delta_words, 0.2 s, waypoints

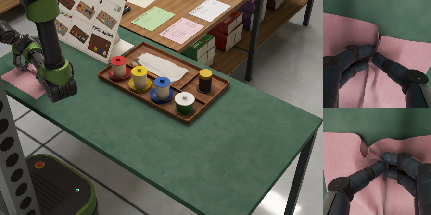R -503 1373 1684, -1 100 0, -60 -1 -80, 0, tips 0 4 140, 12 15 144, -12 15 144. L -629 1372 1789, -1 100 0, 54 1 84, 0, tips 0 0 143, 12 -13 146, -12 -18 144. Base. Camera 2168, 0 67 74, 100 1 0

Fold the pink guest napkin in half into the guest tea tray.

R up 1 tipaway 0t500520486i500481492m500480492 L near 1 tipaway 0t500474482i500526488m500519493 B500500500
